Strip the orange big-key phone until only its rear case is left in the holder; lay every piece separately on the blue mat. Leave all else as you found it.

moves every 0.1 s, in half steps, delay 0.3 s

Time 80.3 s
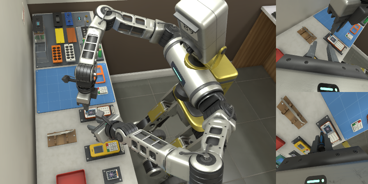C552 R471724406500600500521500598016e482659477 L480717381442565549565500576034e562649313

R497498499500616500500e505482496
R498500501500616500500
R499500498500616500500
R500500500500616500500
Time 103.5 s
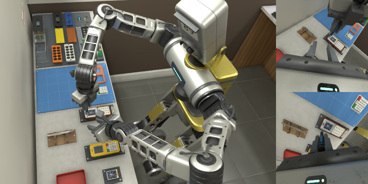C552 R470725406500600500548500588016e482658476 L480717381442565549565500576034e562649313

R499504503499384498500
R499504503500384500500
R499504503500390500500
R499498503500430500500
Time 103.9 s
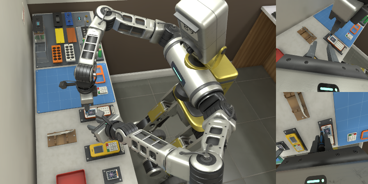C552 R470725406500600500455500589016e481661477 L480717381442565549565500576034e562649313

R500494500500482500500e501492497
R502494499500542500500
R502496499500590500500
R501498497502612499500
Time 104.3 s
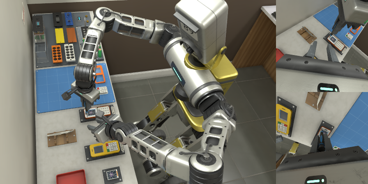C552 R470725407500600500417500556016e481662478 L480717381442565549565500576034e562649313

R501498497502616499500e503484492
R499500498500618500500
R499500498501618502500
R500500500500616500500
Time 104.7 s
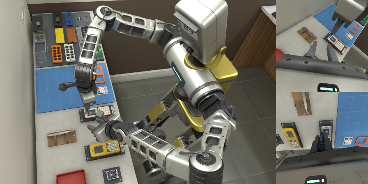C552 R470724406501600500467500595016e481661477 L480717381442565549565500576034e562648313

R499498498500616500500
R497498499500618500500e504482494
R499500498500618500500
R499500498500616500500
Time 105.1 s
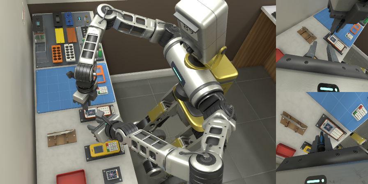C552 R470724406500600500551500586016e482658476 L480717381442565549565500576034e562649313

R497500499502616499500
R498498501502618499500e506482493
R500500500500618500500
R498500501501616502500
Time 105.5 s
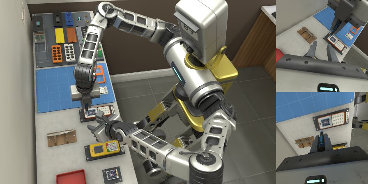C552 R470724406500600500600500506016e483654475 L480717381442565549565500576034e562648313

R499500503500616500500e509476495
R498498501500616500500
R501498502502616499500
R499500503502616499500
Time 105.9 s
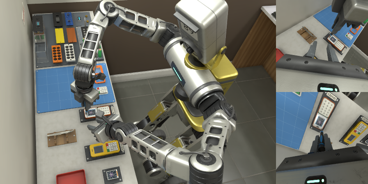C552 R470724406500600500576500435016e484652474 L480717381442565549565500576034e562648313

R499500503500618500500
R501498502500618500500
R503500501502616499500
R501500502502616499500
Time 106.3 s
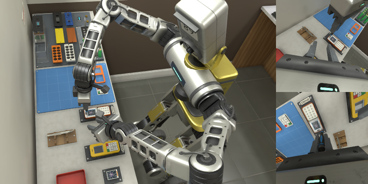C552 R469724406500600500500500400016e486647473 L480717381442565549565500576034e562648313

R501498502501618502500e509484495
R503498501501618502500
R502500499500608500500
R500500500499568498500
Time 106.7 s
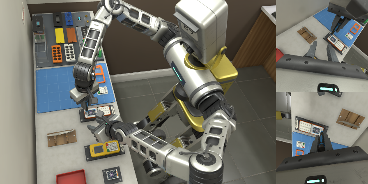C552 R470724407500600500424500435016e488643471 L480717381442565549565500576034e562648313

hold
R500500500500504500500
hold
hold
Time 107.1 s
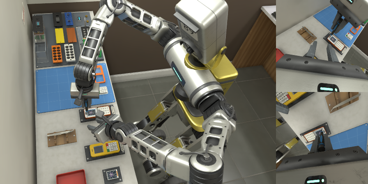C552 R470724407501600500400501493016e490639470 L480717381442565549565500576034e562649313

hold
R500506500
R500512500500492500500
R498512501501452502500
R497504499500408500500
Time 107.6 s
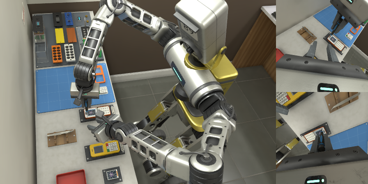C552 R470724407500600500400500493016e490639470 L480717381442565549565500576034e562649313

R497502499500388500500
R497502499500384500500
R499502498500384500500
R499502498500384500500
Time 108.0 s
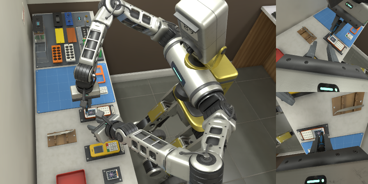C552 R470725407500600500413500450016e487644471 L480717381442565549565500576034e562649313

R499502498500382500500
R499502498500382500500e494516507
R500502500500384500500
R500502500500384500500
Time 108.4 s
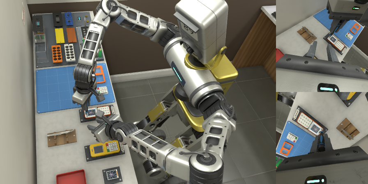C552 R470725406500600500471500404016e485648473 L480717381442565549565500576034e562649313

R502502499500382500500
R501502497500382500500
R502502499499382498500e495514504
R502502499499384498500
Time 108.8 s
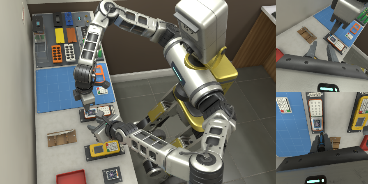C552 R470725406500600500555500416016e484652474 L480717381442565549565500576034e562649313

R502502499500384500500
R502502499500382500500
R503502501499382498500
R503502501499382498500e497510503
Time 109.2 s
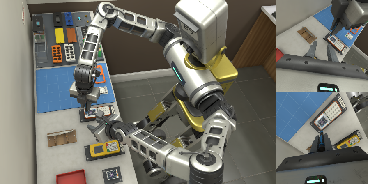C552 R470725406500600500599500488016e483655475 L480717381442565549565500576034e562648313

R501502502500384500500
R501502502500384500500
R501502502500382500500
R501502502500382500500
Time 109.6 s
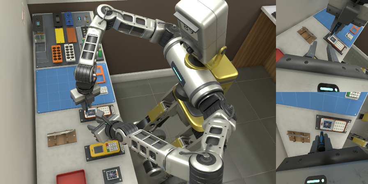C552 R470725406500600500573500568016e482658476 L480717381442565549565500576034e562648313

R501502502500382500500e499508503
R498502501500384500500
R498502501500384500500
R498500501500390500500
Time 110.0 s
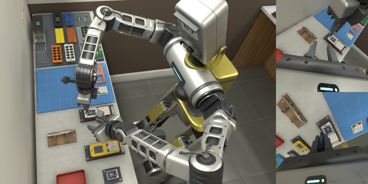C552 R470725406500600500495500600016e481661477 L480717381442565549565500576034e561648313

R500496500500430500500
R500490500500482500500
R500490500500542500500e502484495
R502494499500590500500
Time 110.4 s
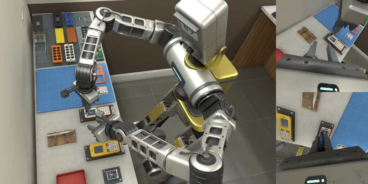C552 R470725407500600500418500557016e481664478 L480717381442565549565500576034e562649313

R506498500500610500500
R511498500500614500500
R511500502500614500500
R511500502500614500500e504482499
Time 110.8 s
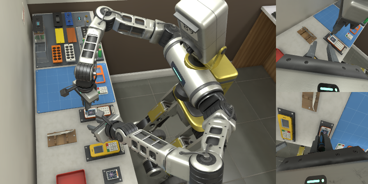C552 R470724407500600500438500578016e481661478 L480717381442565549565500576034e562648313

R511500502500614500500
R511498502500614500500
R511500502500614500500
R510500503500614500500
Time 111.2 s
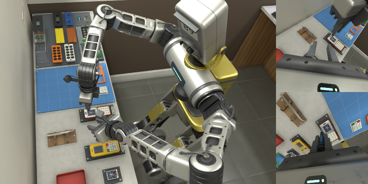C552 R473724407500600500517500599016e482659478 L480717381442565549565500576034e562648313

R510502503500614500500e505482496
R510500503500614500500e506480498
R510498503500614500500e506480500
R510500503500614500500e506480500
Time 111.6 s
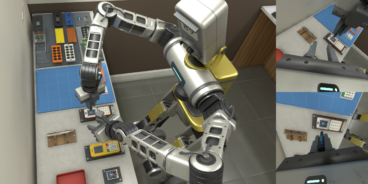C552 R475724407500600500585500553016e482656478 L480717381442565549565500576034e562648313

R510500503500614500500
R510500505500614500500
R510500505500614500500
R511500506500614500500
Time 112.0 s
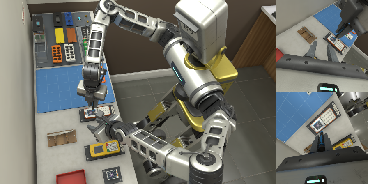C552 R477724408500600500596500471016e484652477 L480717381442565549565500576034e562649313

R510500505500614500500e511472496
R510500505502614499500e512470493
R506500504502614499500e512472493
R503500503500614500500
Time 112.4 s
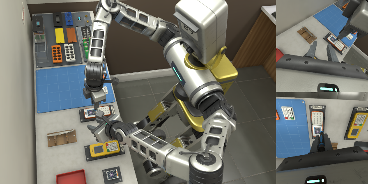C552 R479724409500600500542500409016e485648478 L480717381442565549565500576034e562648313

R501500502500614500500
R501500502500614500500
R503500501500614500500
R503498501500606500500
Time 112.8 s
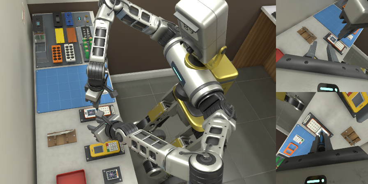C552 R481724410500600500450500413016e488641476 L480717381442565549565500576034e562648313

R501500502502566499500
R500500500502524499500
hold
hold
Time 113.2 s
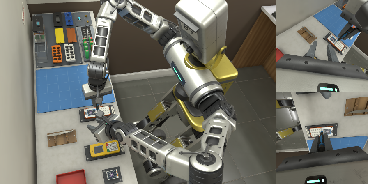C552 R481724410500600500405500467016e491637474 L480717381442565549565500576034e562648313

hold
R500508500
R498514501498492501500
R498512501498452501500
R498504501500408500500
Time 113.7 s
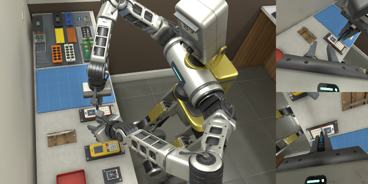C552 R481724410500600500403500478016e491636473 L480717381442565549565500576034e562648313

R499504498500386500500
R499504498500382500500e488522509
R499504498500382500500
R499504498500382500500
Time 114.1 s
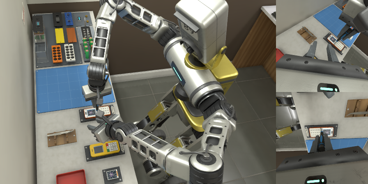C552 R481725410500600500416500446016e489639474 L480717381442565549565500576034e562648313

R499504498500382500500
R500504500500382500500
R500504500500382500500
R500504500500382500500e493518505
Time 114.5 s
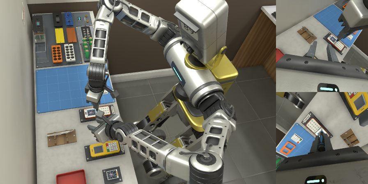C552 R481725409500600500497500400016e486646477 L480717381442565549565500576034e562648313

R500504500500382500500
R502504499500382500500
R502504499500382500500
R500504500500382500500
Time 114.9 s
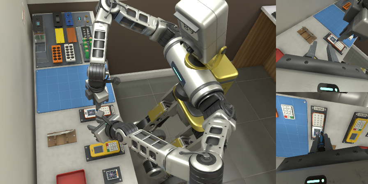C552 R481725409500600500567500426016e485649478 L480717381442565549565500576034e562648313

R501504502500382500500e495516504
R501504502500382500500
R501504502501380502500
R501504502500380500500
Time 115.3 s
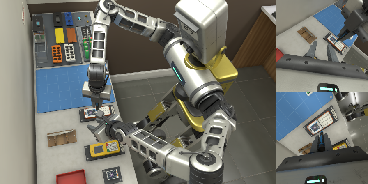C552 R481725409500600500600500503016e483653479 L480717381442565549565500576034e562648313

R501504502500382500500e497512503
R499504503500382500500
R499504503500382500500
R499504503500382500500
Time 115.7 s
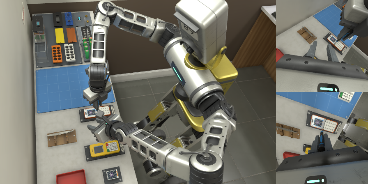C552 R482725409500600500562500579016e482657480 L480717381442565549565500576034e562648313

R499504503501382502500e498508501
R499504503501382502500
R498504501500382500500
R496502501502390499500
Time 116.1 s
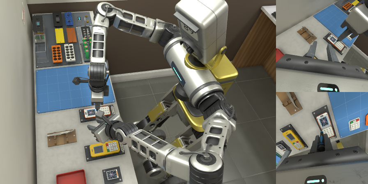C552 R482725410500600500469500595016e482660481 L480717381442565549565500576034e562648313

R498498501500430500500
R500494500500482500500
R500494500500544500500e503486497
R502496499500590500500
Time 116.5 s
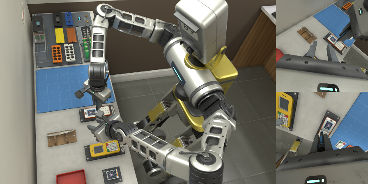C552 R481725410500600500410500544016e481662482 L480717381442565549565500576034e562648313

R501498497500612500500
R501498497500616500500
R499500498500616500500e503484497
R500500500500616500500
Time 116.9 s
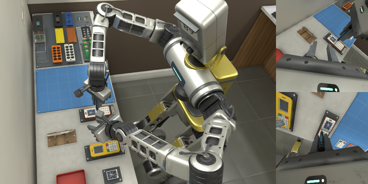C552 R481725410500600500427500568016e482660482 L480717381442565549565500576034e562649313

R499498498500618500500
R499500498500618500500
R499500498500616500500e505482496
R499500498500616500500
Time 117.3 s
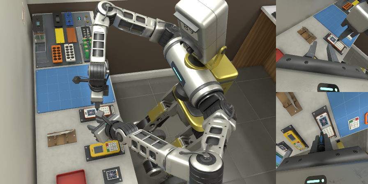C552 R482724410500600500504500600016e482657481 L480717381442565549565500576034e562648313

R499498498500618500500
R500500500500618500500
R497498499498616501500e507480495
R498500501500616500500
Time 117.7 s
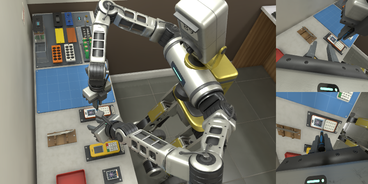C552 R481724409500600500579500561016e483654480 L480717381442565549565500576034e562648313

R498498501500616500500
R498500501500616500500
R498500501500618500500e509478495
R500500500500618500500
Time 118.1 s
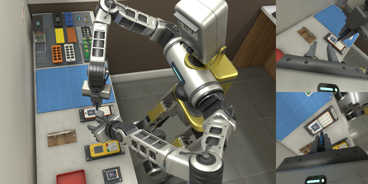C552 R481724409500600500595500469016e484650479 L480717381442565549565500576034e562648313

R501498502500616500500
R500500504500616500500
R499498503500616500500e513472490
R501500502500616500500
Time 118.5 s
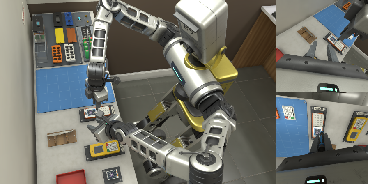C552 R481724409500600500538500407016e486645477 L480717381442565549565500576034e562648313

R500498500500618500500
R501500502500618500500
R501500502500616500500
R503500501500608500500
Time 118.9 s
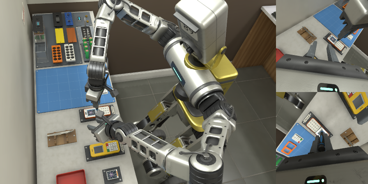C552 R481724410499600500454499411016e489640475 L480717381442565549565500576034e562648313

R502498499500568500500
R500498500500526500500
R500500500
hold
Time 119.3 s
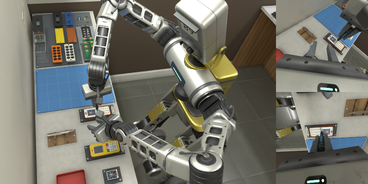C552 R481724410499600500406499465016e491636473 L480717381442565549565500576034e562648313

hold
R500508500499498498500
R500516500499490498500
R500512500499452498500
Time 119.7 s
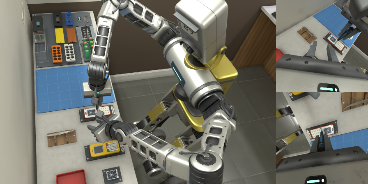C552 R481724410499600500403499476016e492635473 L480717381442565549565500576034e562648313

R499504498500410500500
R499504498500388500500
R497504499500382500500e487522511
R498504501498382501500
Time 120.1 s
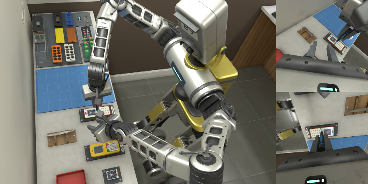C552 R481725410500600500417500445016e490639474 L480717381442565549565500576034e562648313

R500504500498382501500
R499504498500382500500
R499504498500382500500
R499504498500382500500
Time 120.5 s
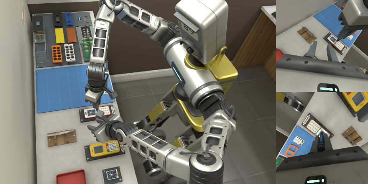C552 R481725410500600500488500401016e487644476 L480717381442565549565500576034e562648313

R500504500498382501500e492520507
R502504499497382499500
R502504499499382498500
R502504499500382500500
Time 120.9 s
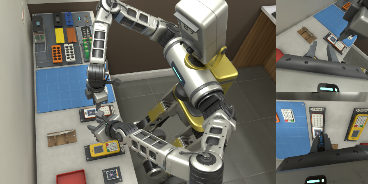C552 R481725409500600500568500426016e485649478 L480717381442565549565500576034e562648313

R502504499500382500500e495514504
R502504499500382500500
R503504501499382498500
R501504502499382498500
